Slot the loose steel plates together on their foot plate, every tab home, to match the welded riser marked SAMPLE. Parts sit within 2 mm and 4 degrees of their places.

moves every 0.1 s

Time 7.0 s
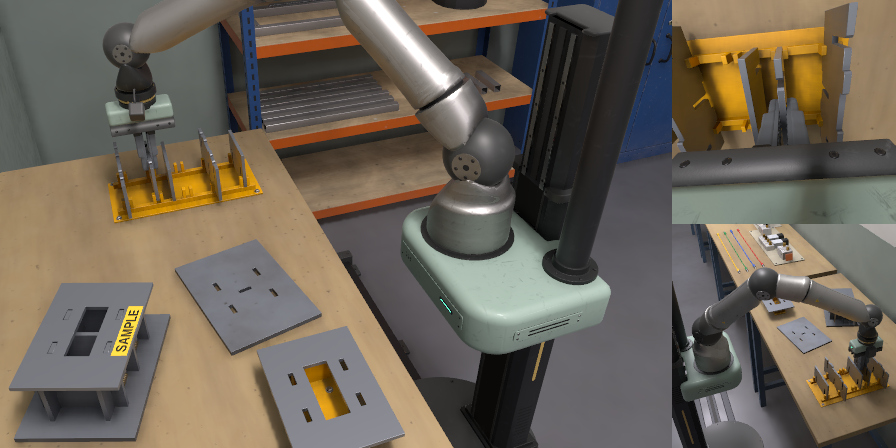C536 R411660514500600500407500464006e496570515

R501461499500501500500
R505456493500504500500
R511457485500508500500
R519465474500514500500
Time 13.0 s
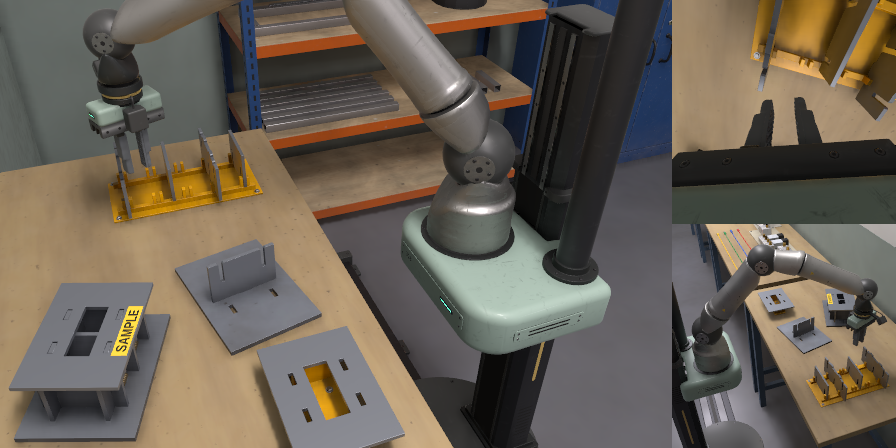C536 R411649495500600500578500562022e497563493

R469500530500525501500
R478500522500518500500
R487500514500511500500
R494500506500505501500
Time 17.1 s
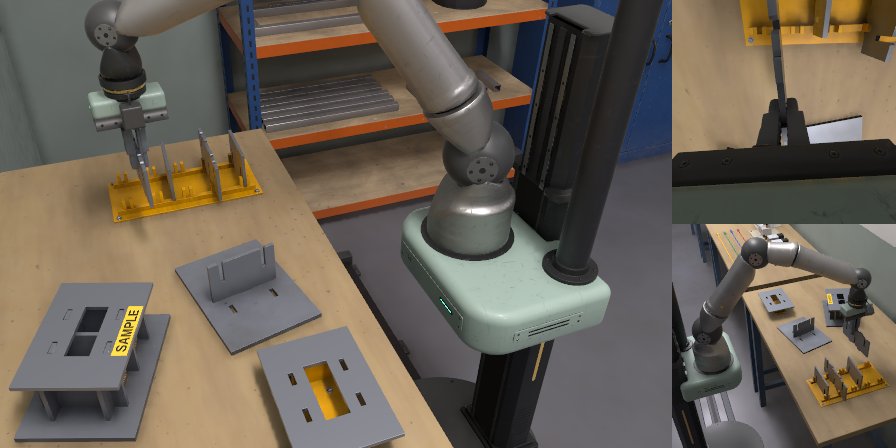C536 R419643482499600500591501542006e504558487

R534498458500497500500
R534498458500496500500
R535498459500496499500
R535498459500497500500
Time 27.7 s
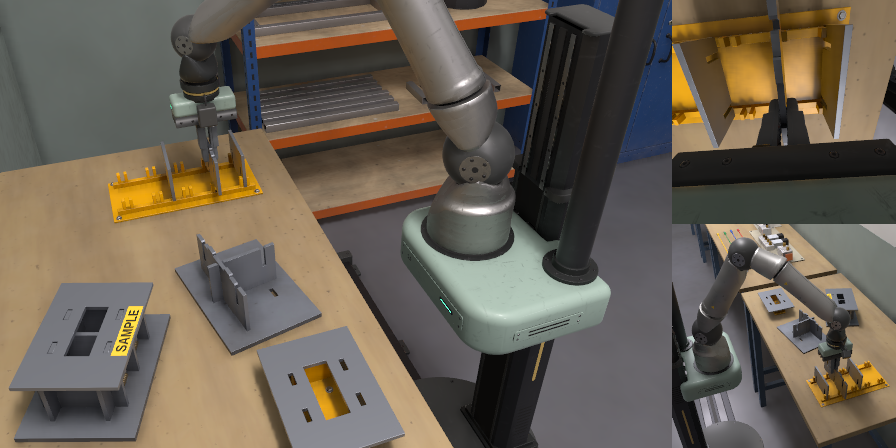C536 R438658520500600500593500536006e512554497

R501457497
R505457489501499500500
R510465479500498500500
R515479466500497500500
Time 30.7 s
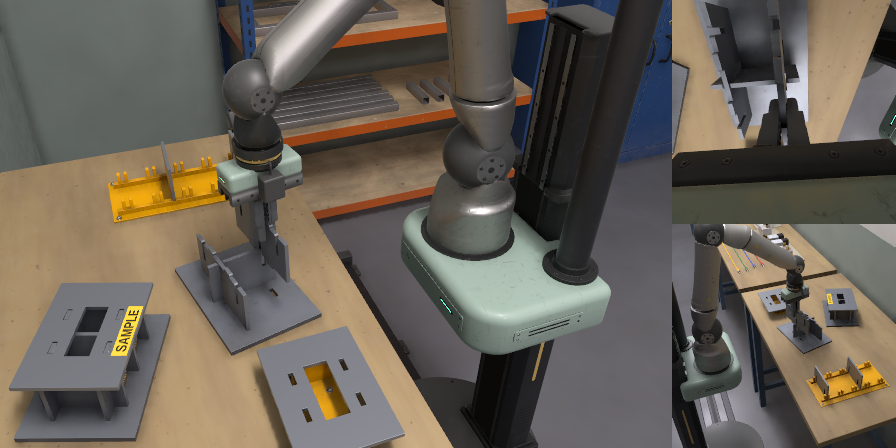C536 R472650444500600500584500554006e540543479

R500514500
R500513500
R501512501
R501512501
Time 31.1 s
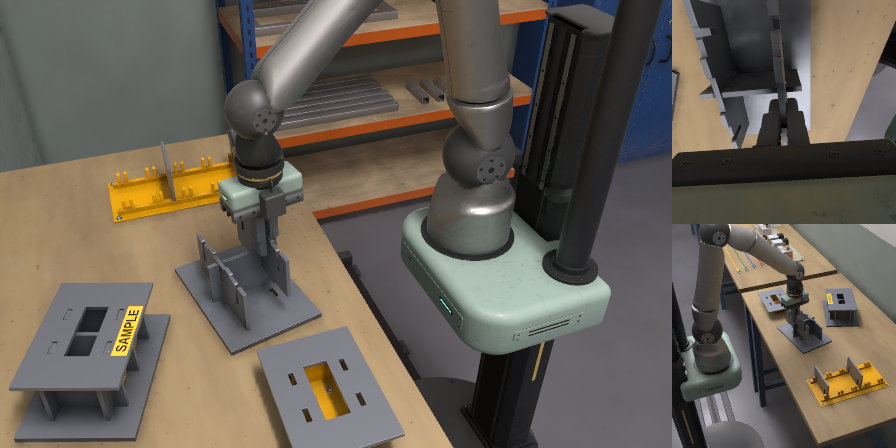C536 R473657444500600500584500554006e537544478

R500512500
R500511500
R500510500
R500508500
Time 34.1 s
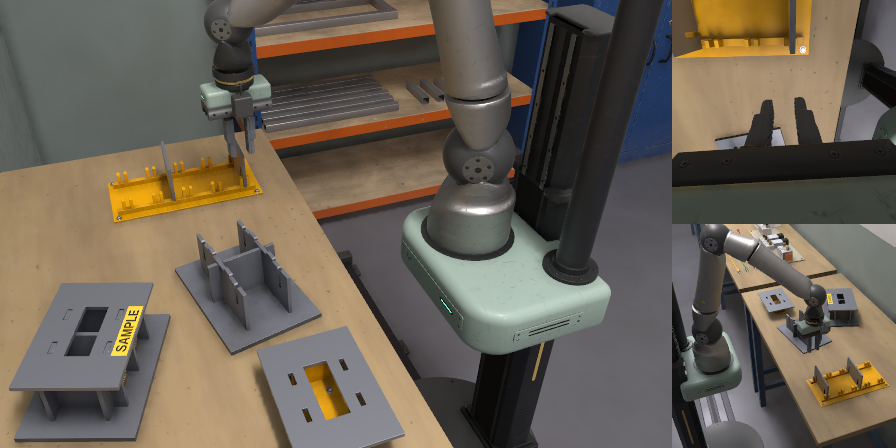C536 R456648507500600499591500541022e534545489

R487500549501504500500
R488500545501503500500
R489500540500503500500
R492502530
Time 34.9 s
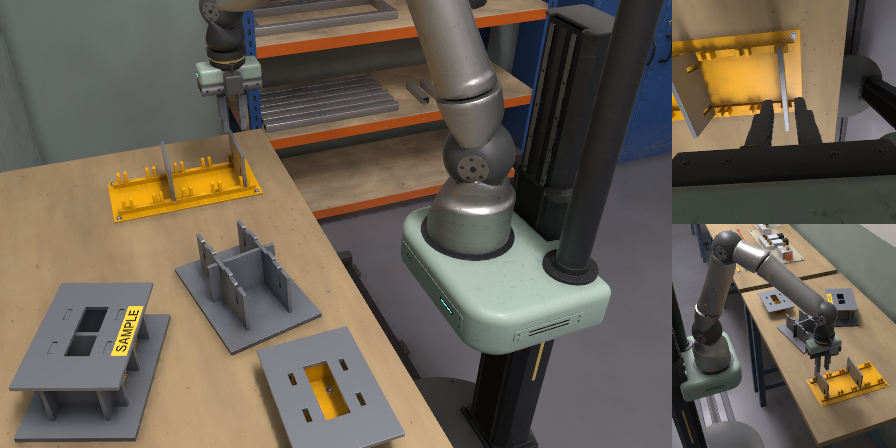C536 R450649529500600500593500536022e524549497

hold
hold
R500504500
R500509500
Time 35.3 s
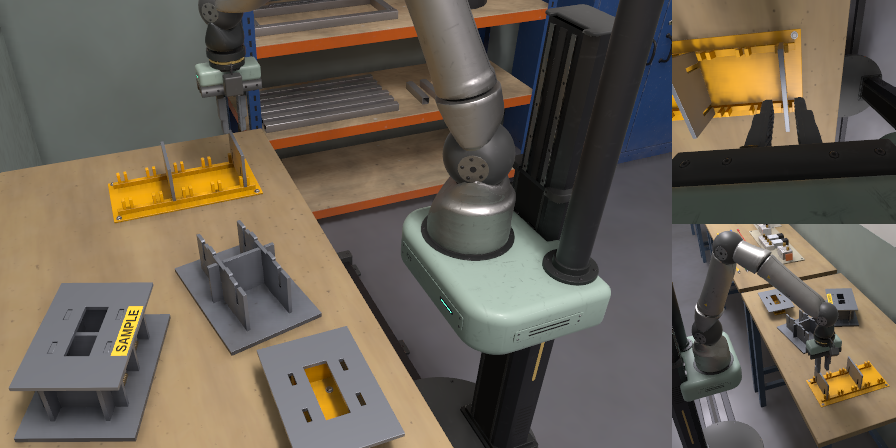C536 R449650529500600500593500536022e523549497

R500515500
R501519500
R500521500
R500521500
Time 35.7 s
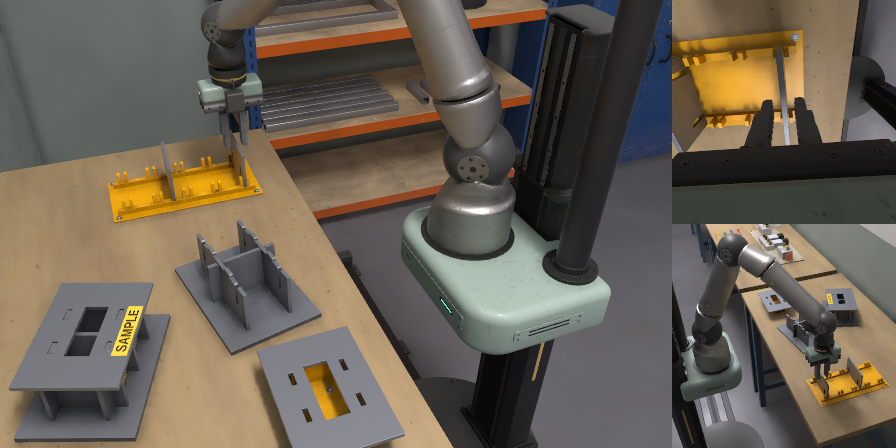C536 R449658529500600500593500536022e520550498

R500517500
R500512500
R500506500
R500502500
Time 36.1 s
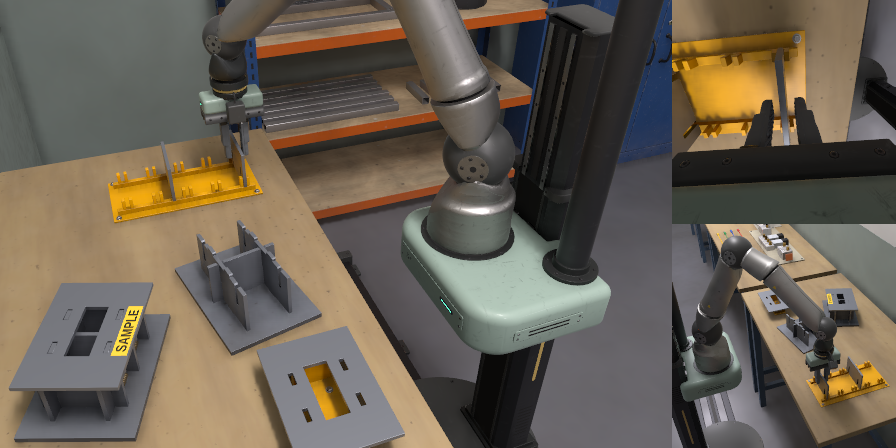C536 R449663529500600500593500536022e517552499

hold
R500500500500500500478
hold
hold
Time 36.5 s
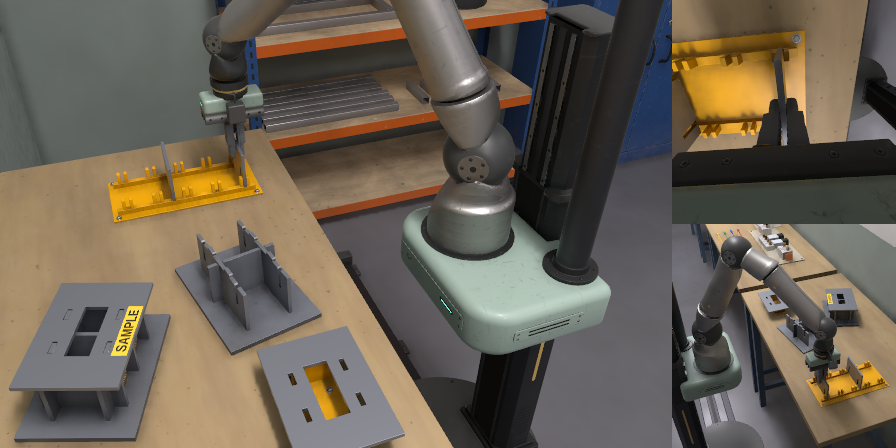C536 R450663529500600500593500536006e517552499

hold
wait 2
R500493500
R500485500
R500473500
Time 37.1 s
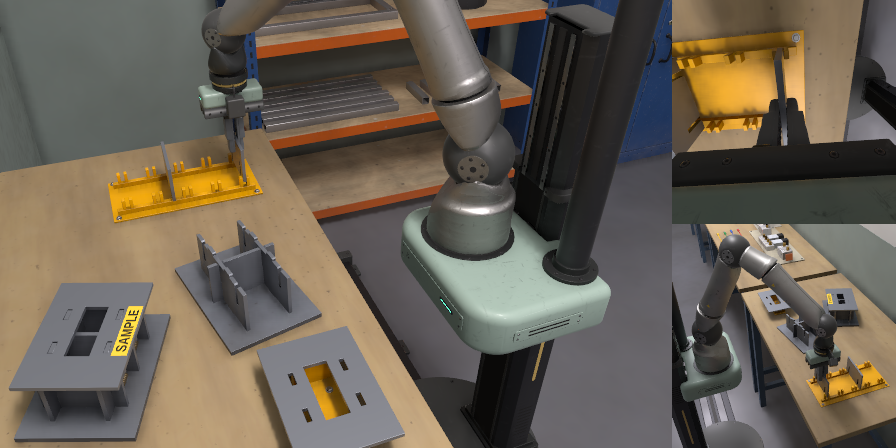C536 R450659529500600500593500536006e518551499

R500463498500499500500
R501461491500494500500
R501466483500488500500
R501478473500481500500
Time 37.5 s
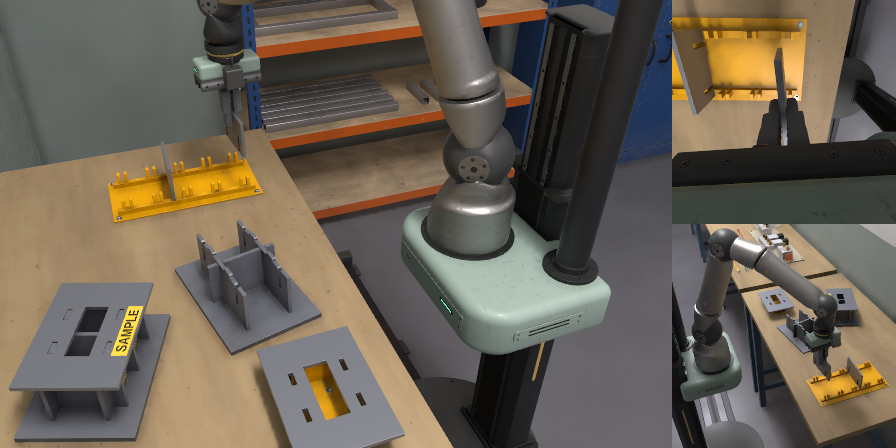C536 R450643523500600500588500548006e526547495

R502489464500475500500
R503496458500471500500
R503499457500470500500
R503500457500470500500
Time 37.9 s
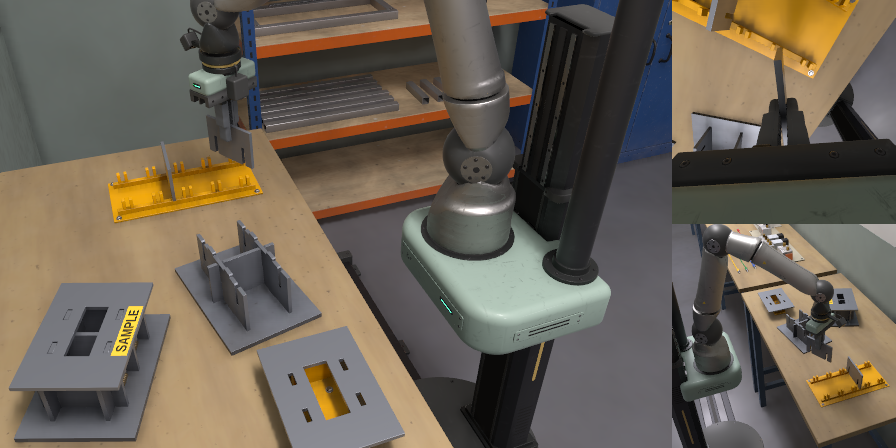C536 R451642505500600500558500581006e532545491

R503499457500470500500
R503498457500470500500
R503499456500470499500
R503499456500470499500
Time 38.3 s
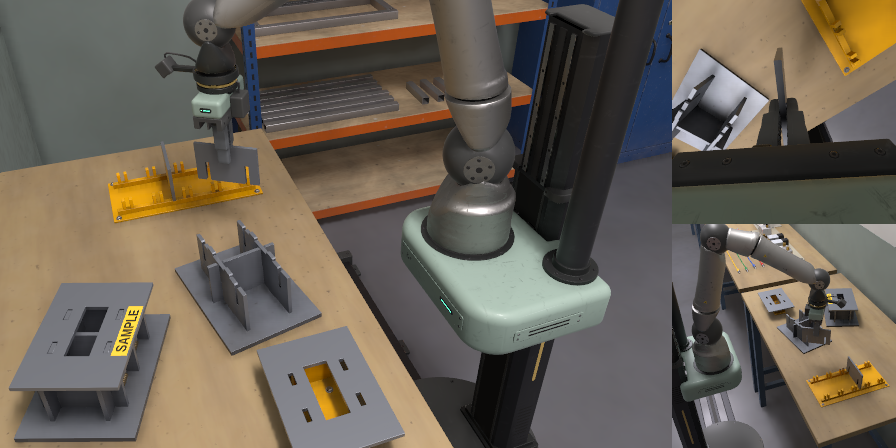C536 R453642485500600501514499599006e534545487

R503499457499470500500
R503499457499470500500
R503499457500470500500
R502500460500472500500
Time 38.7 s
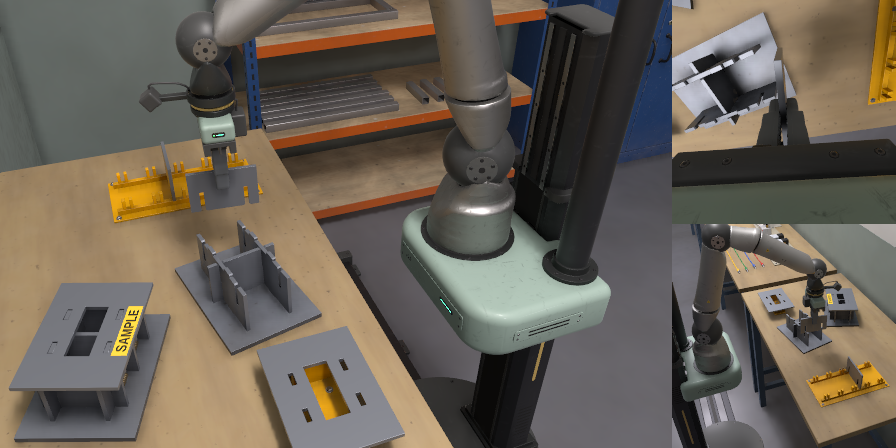C536 R454642466500600500468500595006e534545484

R503499465500475500500
R502501474500482500500
R501502484500489500500
R500502493499495500500
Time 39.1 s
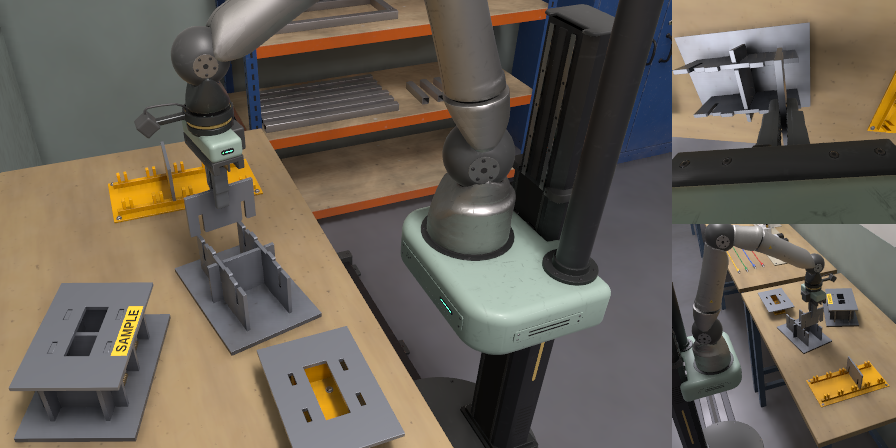C536 R455643456500600501446500584006e532545482

hold
hold
hold
R500502500
R500505500
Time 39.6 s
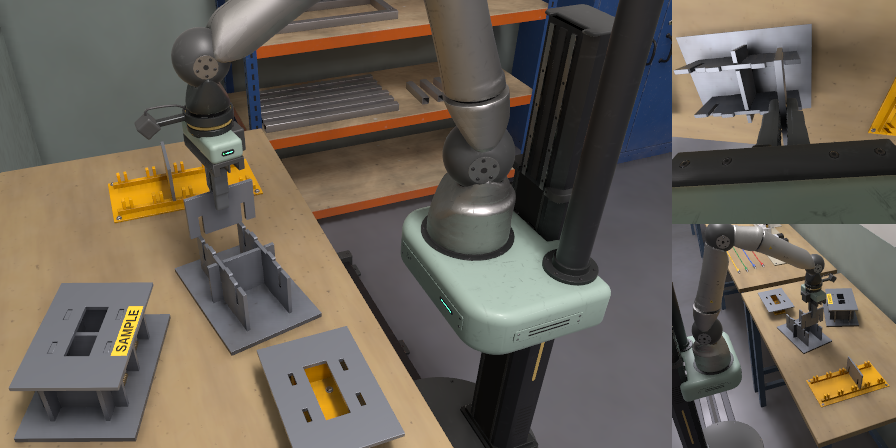C536 R455644456500600500446500584006e531545482

R500508500
R501510500
R501512500
R500514500
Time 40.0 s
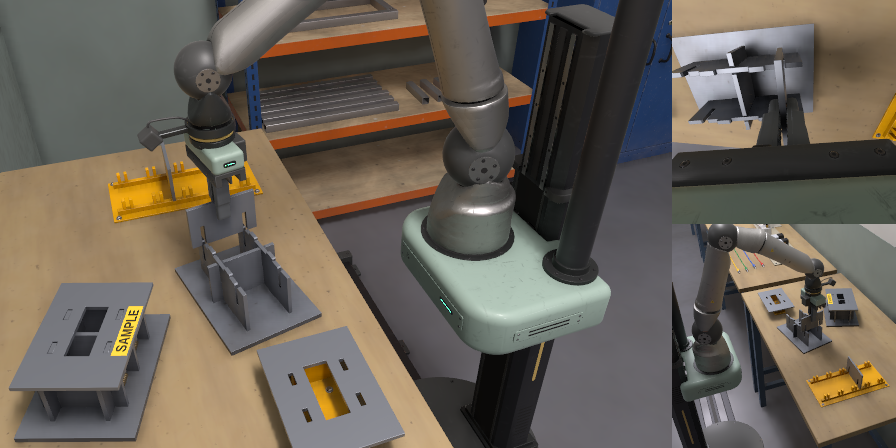C536 R455648456500600500446500584006e529546482

R500515501e490503503
R500515501
R500514500
R501514499
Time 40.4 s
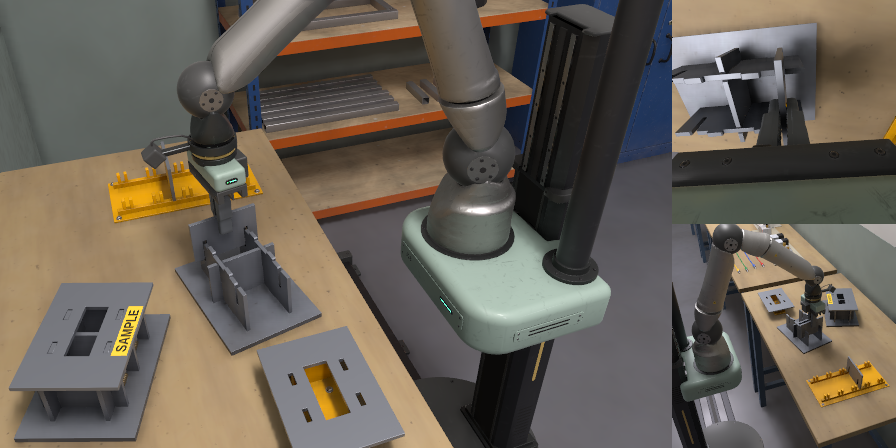C536 R455656456500600500446500584006e525547483

R500514500
R500513500
R500512500
R500510500
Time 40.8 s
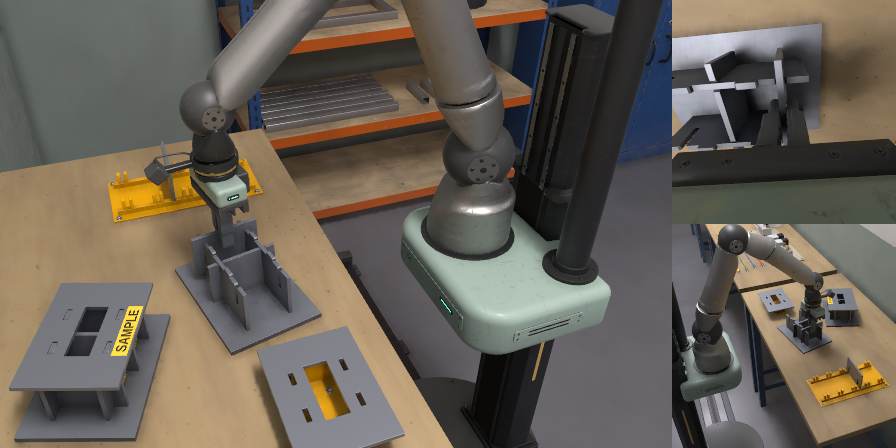C536 R455662456500600500446500584006e521549483

R500508500
R500505500
R500502500
hold
hold
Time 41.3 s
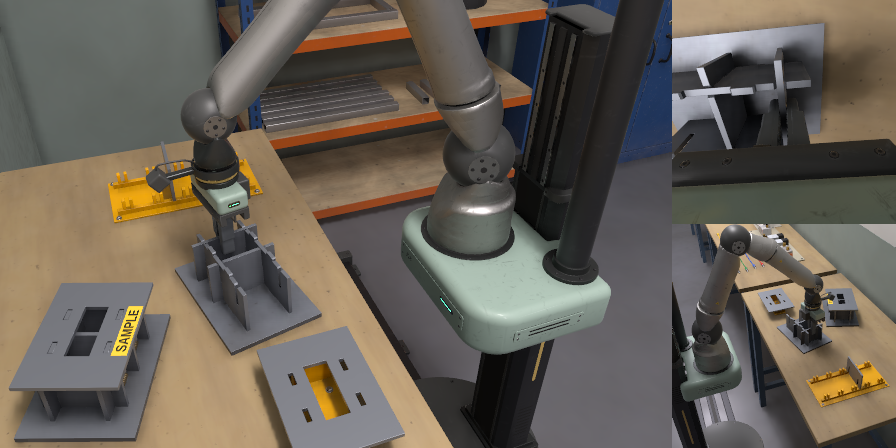C536 R455664456500600500446500584006e520549483

R500501500500500500516
hold
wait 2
R500499500
hold
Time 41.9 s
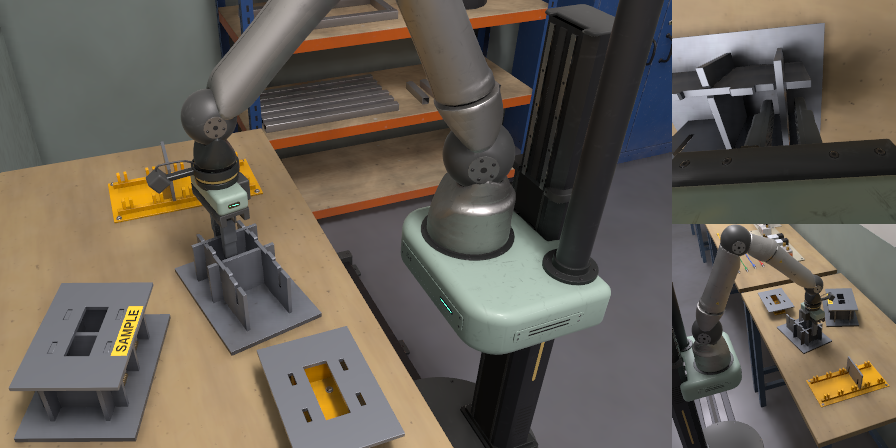C536 R455665456500600500446500584022e520549483

hold
hold
R500493500
R500484500
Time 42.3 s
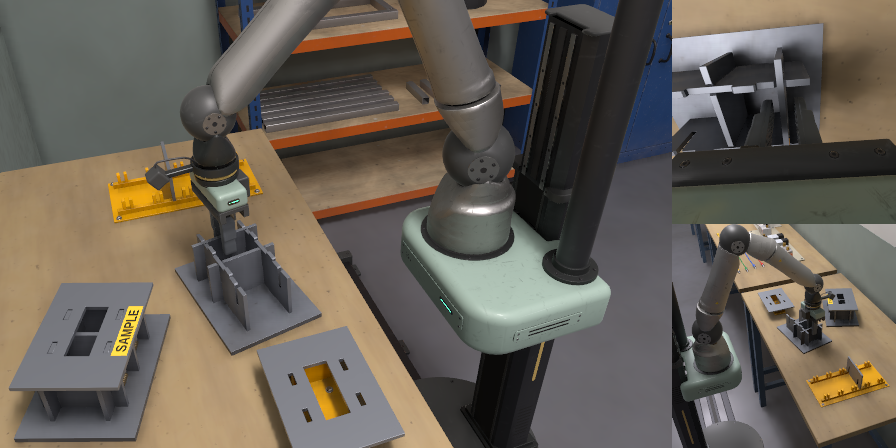C536 R455662456500600500446500584022e521549483

R500473501500499500500
R498466503500498500500
R493472512500493500500
R487483523500486500500
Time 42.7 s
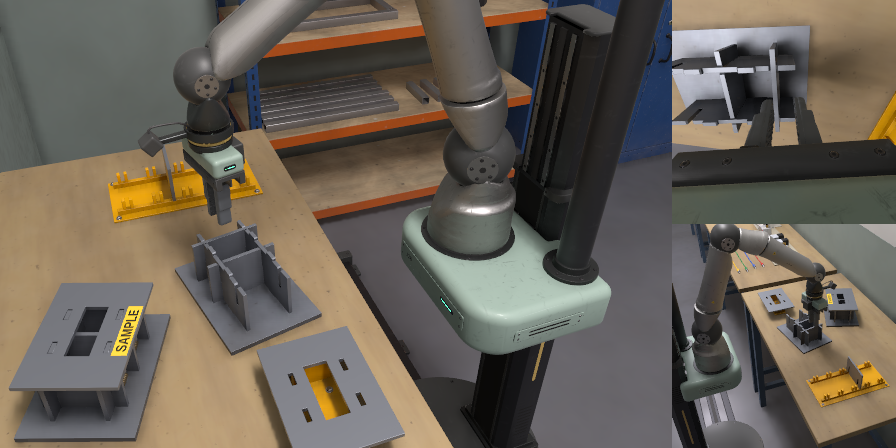C536 R452650460500600500439500579022e527546484

R479493534500478499500
R475499542500473500500
R472501547500471500500
R472500548500470500500
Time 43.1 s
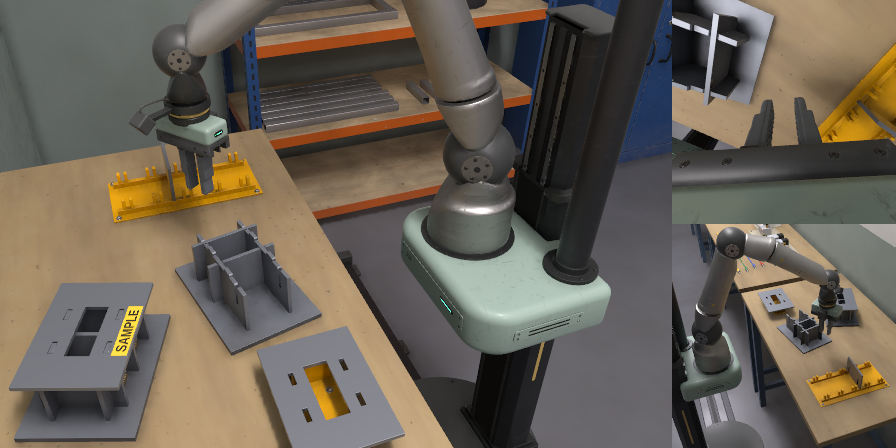C536 R441649479500600500412500548022e522549490

R471500547500470500500
R472500547500470501500
R472500547501470501500
R472500547501470500500e480516528
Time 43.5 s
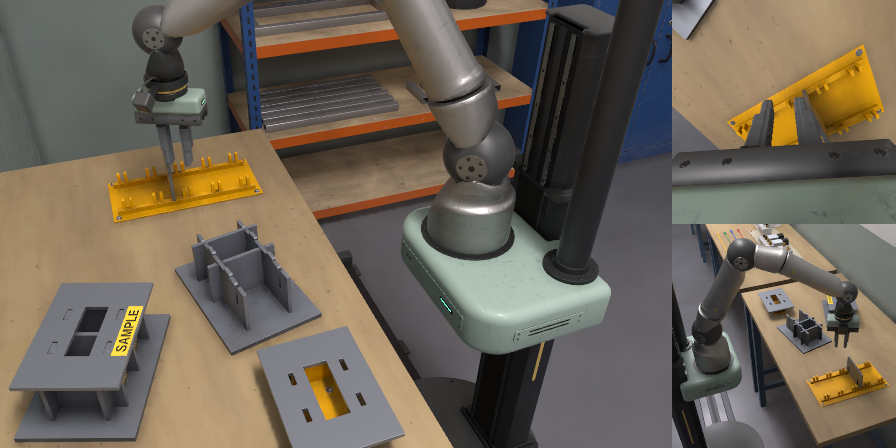C536 R428649500500600500400500503022e513554499

R473501544500472500500
R476501541500475501500
R482500528500481501500
R489500518500488500500
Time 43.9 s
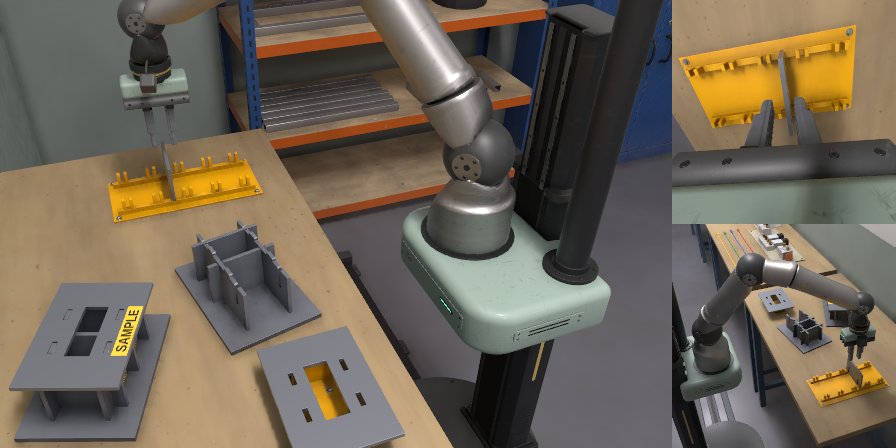C536 R419649515500600500405500470022e505561510

R495500508
R499500502500499501500
hold
hold
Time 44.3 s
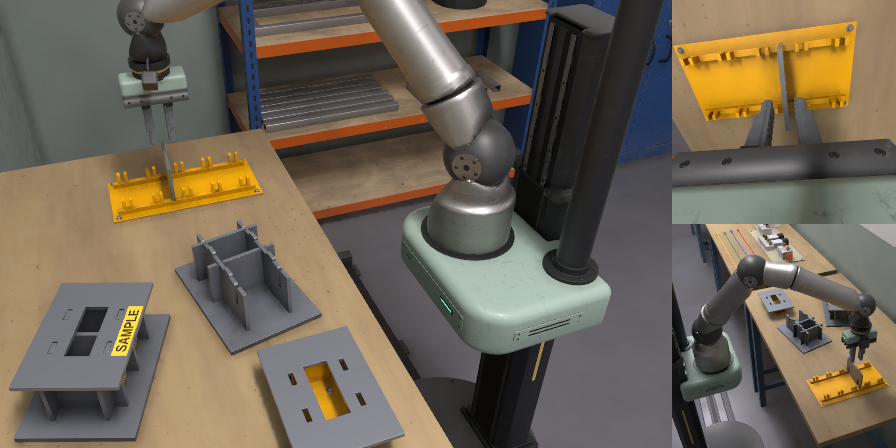C536 R418649516500600500406500467022e504562511

R500504500
R500508500
R500514500
R500519500
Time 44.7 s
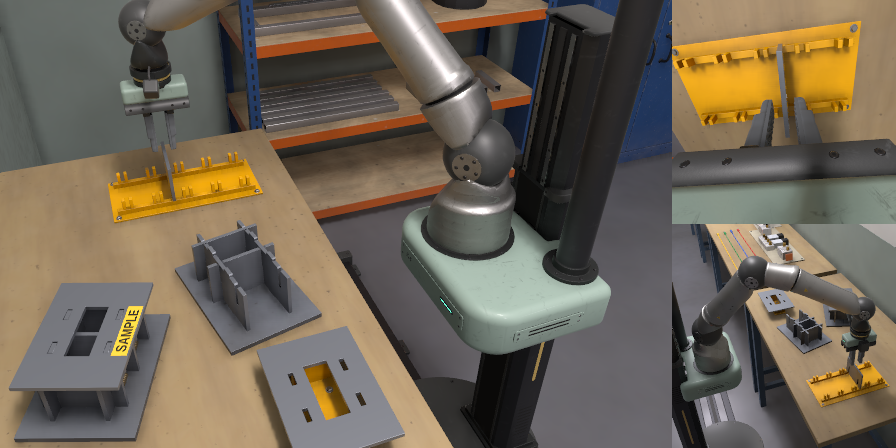C536 R418654516500600500405500467022e503563512

R500522500
R500521500
R500517500
R500511500
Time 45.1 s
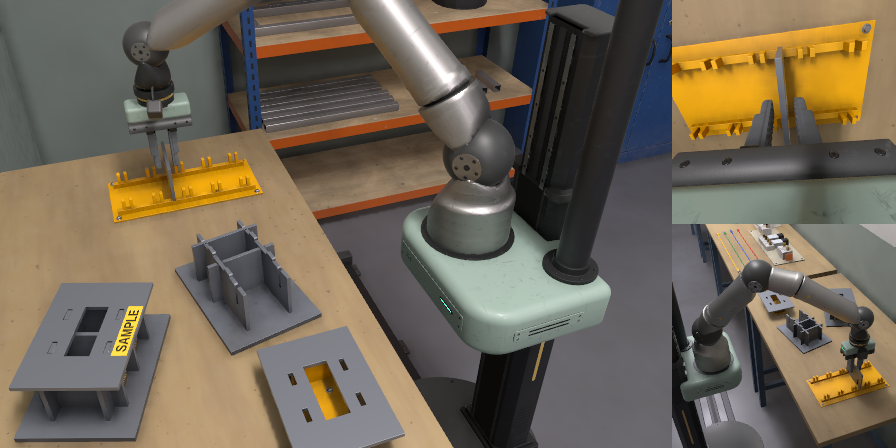C536 R418662516500600500405500467022e501565513

R500505500
hold
hold
R500500500500500500478
hold
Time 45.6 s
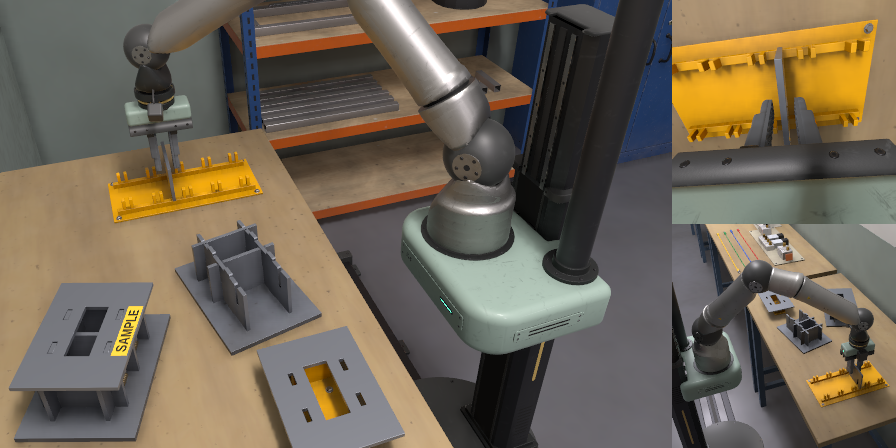C536 R418663516500600500405499467011e500566513

hold
hold
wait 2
R500493500
R500485500
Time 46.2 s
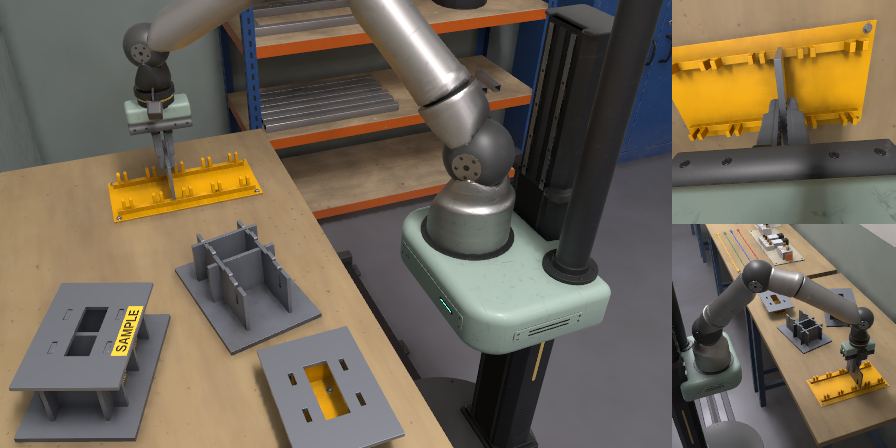C536 R418661516500600500405500467006e501565513

R500472499
R501461498501501500500
R506460491501504500500
R511467482500508500500
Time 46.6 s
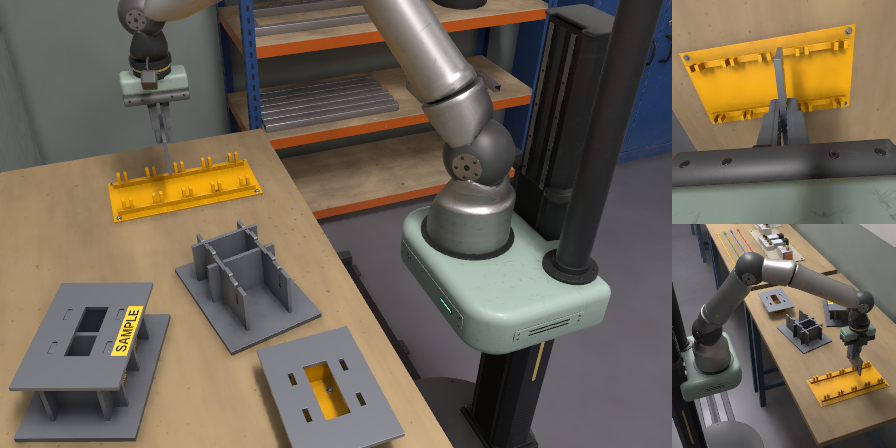C536 R420646513499600500404500472006e506561510

R517479470500513500500
R523490462500517500500
R527496457500519499500
R528498456499520499500
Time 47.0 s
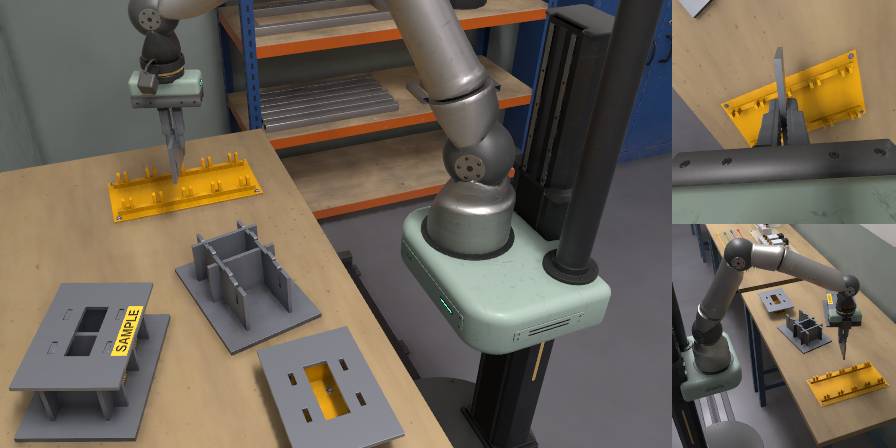C536 R431642496500600500400500498006e514553500

R528499455499520500500
R527499455500519500500
R527499455500519499500
R527499456500520500500
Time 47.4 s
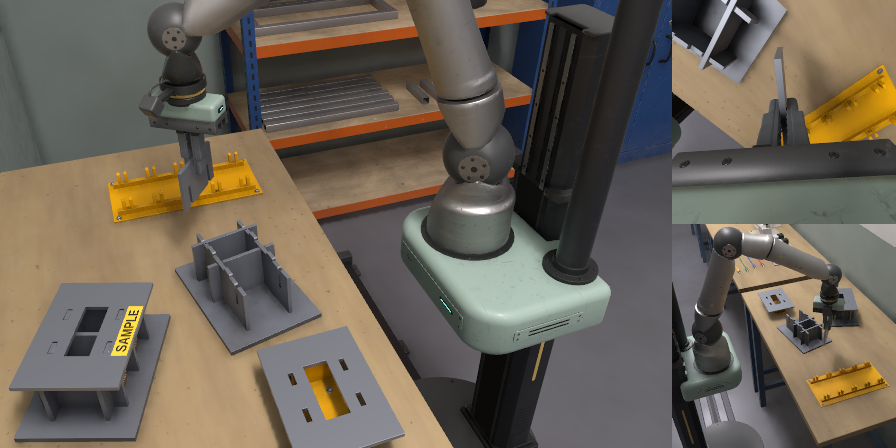C536 R443642476500600500404500528006e524548491

R528498456500520500500
R528498455499520500500
R527499455499520500500
R528499456500520499500
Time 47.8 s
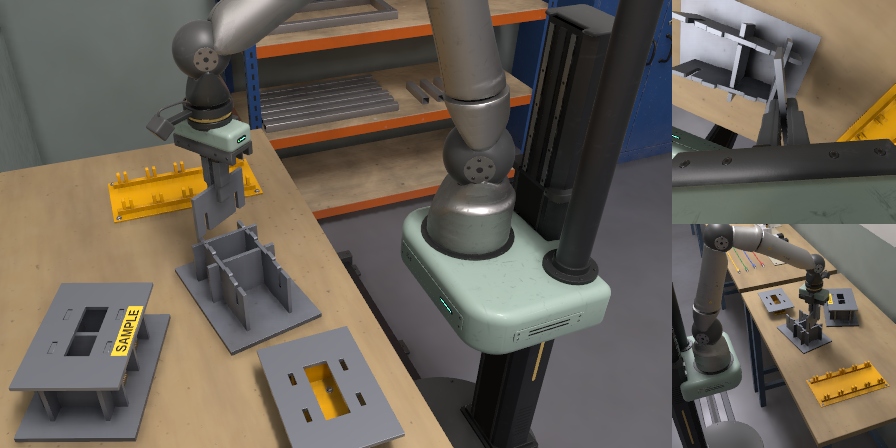C536 R455642456499600500418500557006e532545485

R528499455500520499500
R527499456500520500500
R526499459500519500500
R522499463499516500500
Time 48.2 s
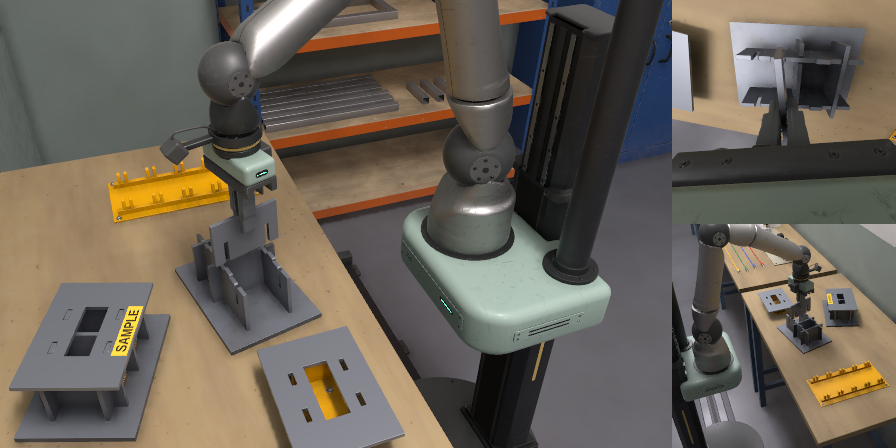C536 R467642437500600500438500578006e537544480

R516501473499512500500
R510502483500508500500
R505502492
hold
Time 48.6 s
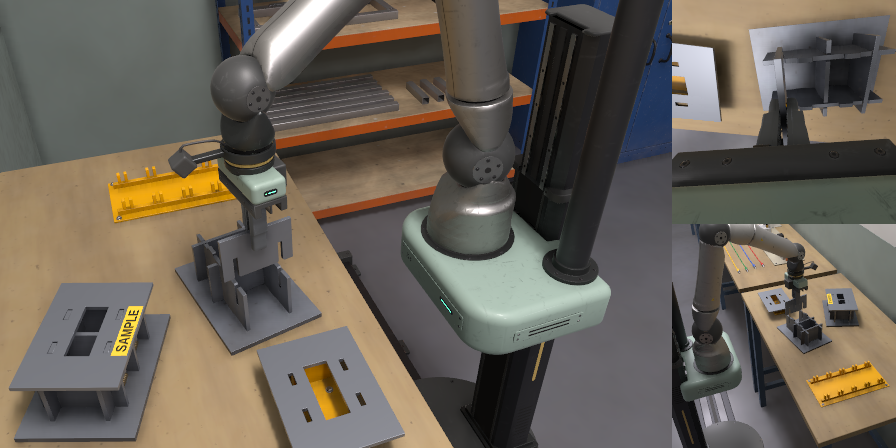C536 R471643431499600500446500584006e537544478

hold
hold
R500502500
R499506500
R499508500
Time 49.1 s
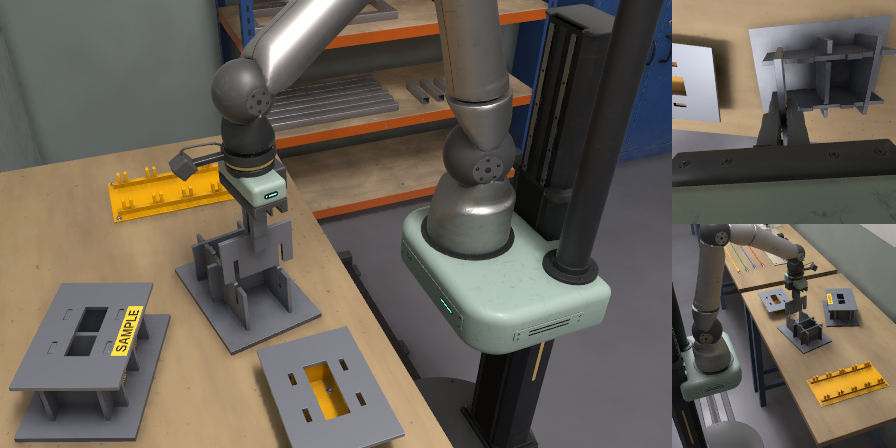C536 R471644431500600500446500584006e536544478

R500509500
R501512500
R500514500
R500515500
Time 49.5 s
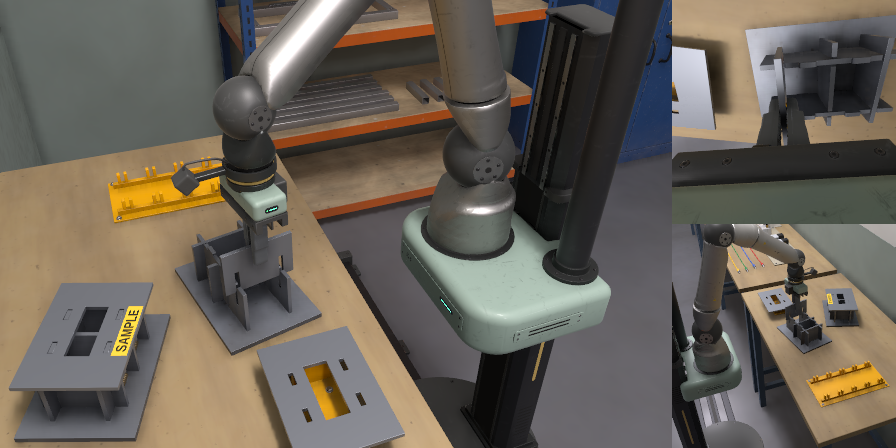C536 R471650431500600500446500584006e533545478

R500515500
R500514500
R500514500
R501514500e489504502
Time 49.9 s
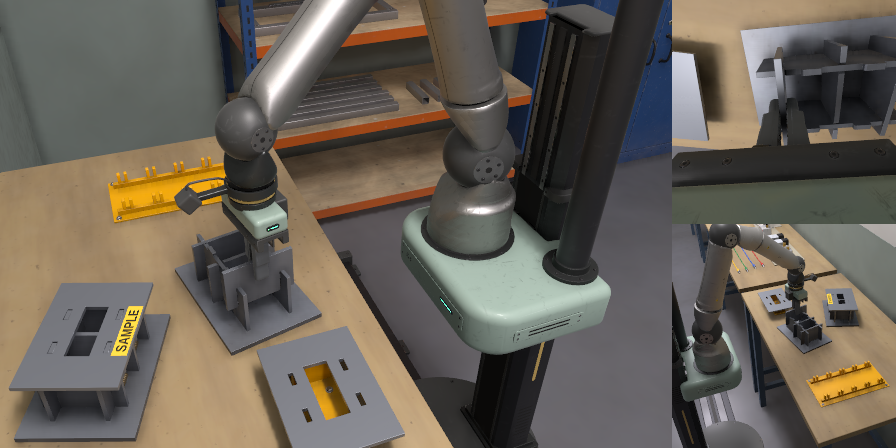C536 R471657431500600500446500584006e529546477

R500513500e489504502
R500512500e491503499
R500511500
R501508500
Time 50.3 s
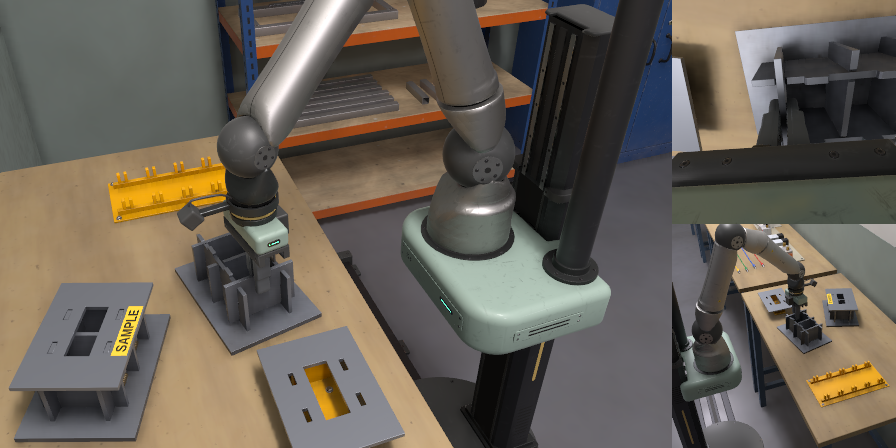C536 R471663431500600500446500584006e524548477

R500505500
hold
R500501500
hold
hold
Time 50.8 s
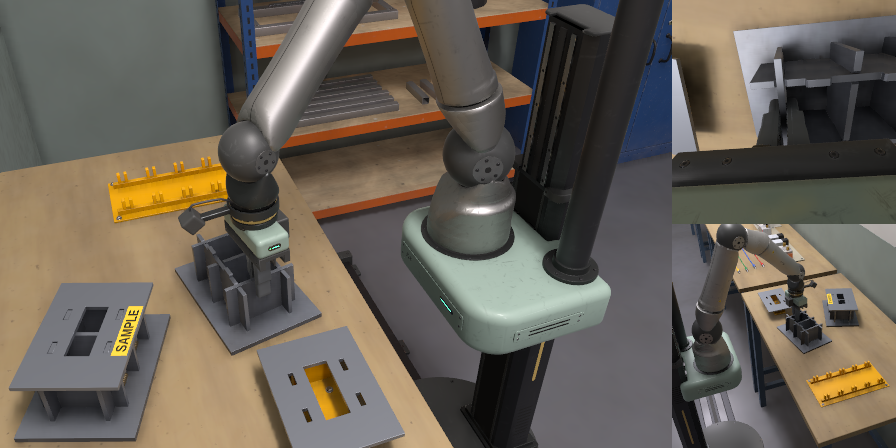C536 R471664431500600500446500584006e524548477

R500501500500500500516
hold
R500500500
hold
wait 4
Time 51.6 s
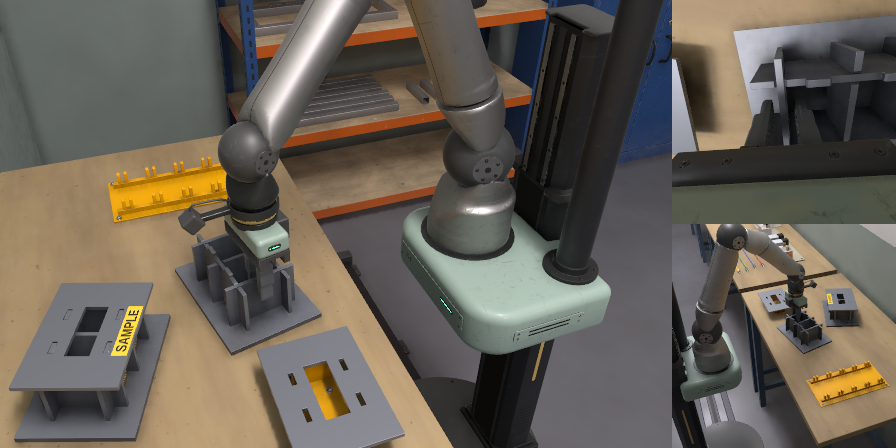C536 R471664431500600500446500584022e524548477

R500494500
R500486500
R500474500
R501467498
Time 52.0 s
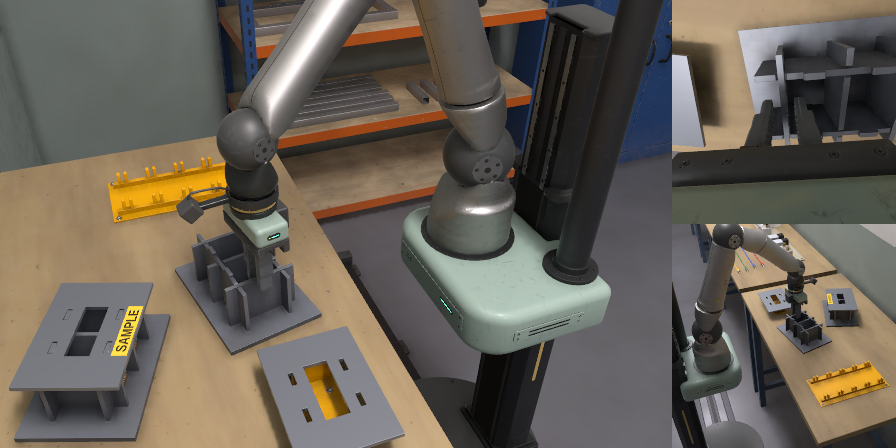C536 R471658431499600500446500584022e528547478

R505470492500501500500
R509479484500502499534
R515489473500504499500
R520497463500505500500
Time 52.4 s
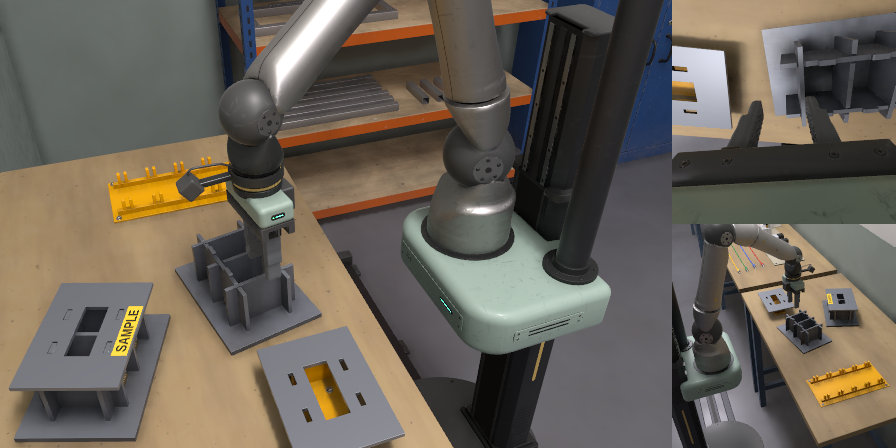C536 R475648423500600500449500586056e533545477

R523500457500506500500
R525500455500506500500
R526501455500506500500
R525503456500506500500
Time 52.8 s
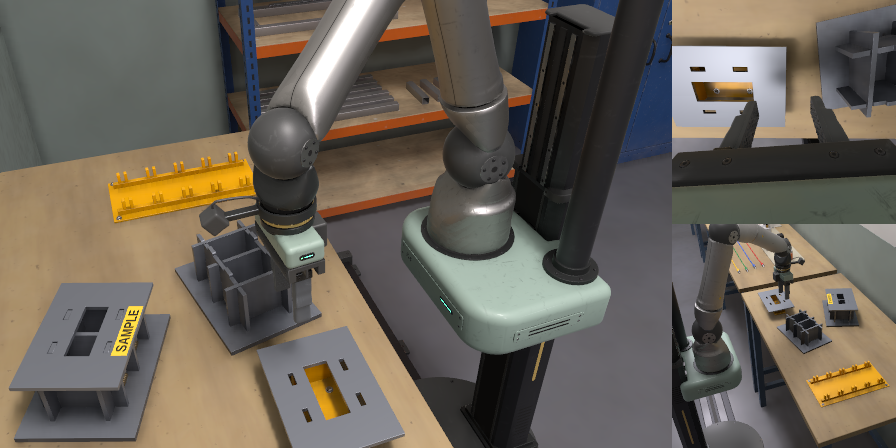C536 R486648404500600500457500590056e530547470

R523509458500505500500
R521515462499504500500
R515515473499504500500
R509512485
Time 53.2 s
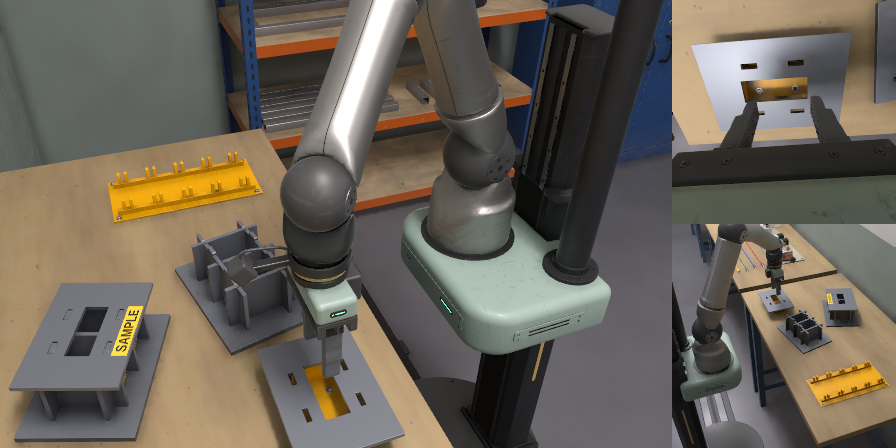C536 R495653388500600500464500593056e525551461

R504507493
hold
hold
hold
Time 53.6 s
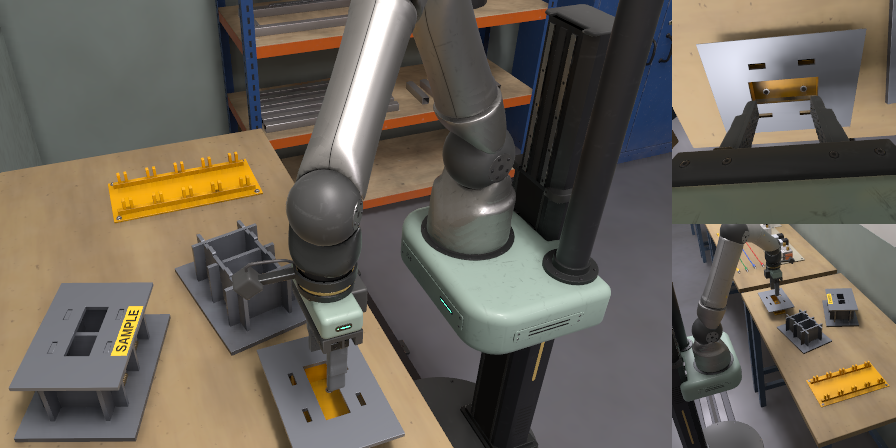C536 R496655386500600500464500593056e524551459

R499503500
R499507500
R500513500
R500518500
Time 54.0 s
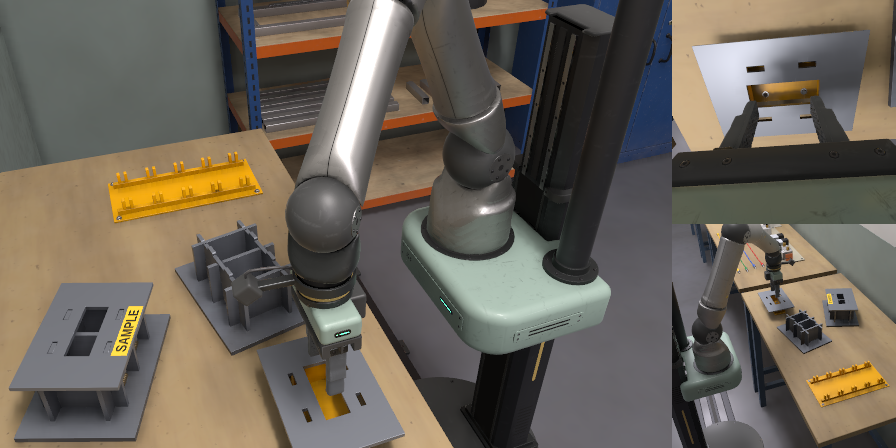C536 R496658386500600500464500593056e523552458

R500520500
R500519500
R500515500500501500500
R500511500
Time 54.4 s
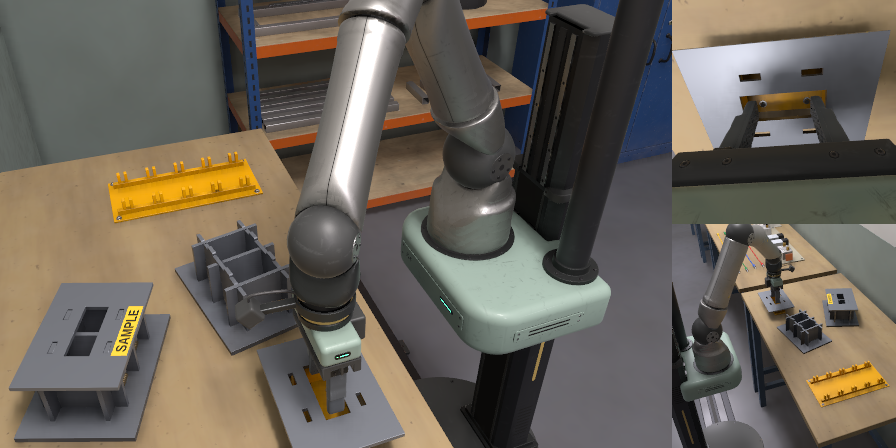C536 R496667386500600500464500593056e520555455

R500505500
R500501500500500500530
hold
R500499500
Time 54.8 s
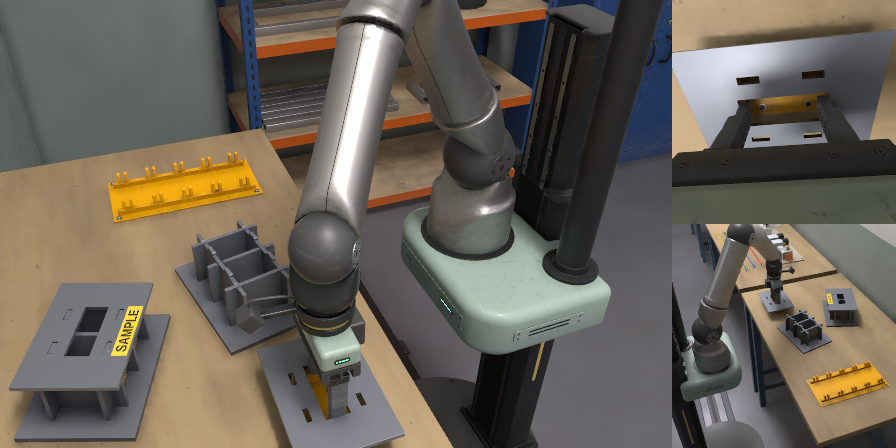C536 R496668386500600500465500594070e519555454

hold
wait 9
R500494500
R499487500
R497475503500499500500e506493513
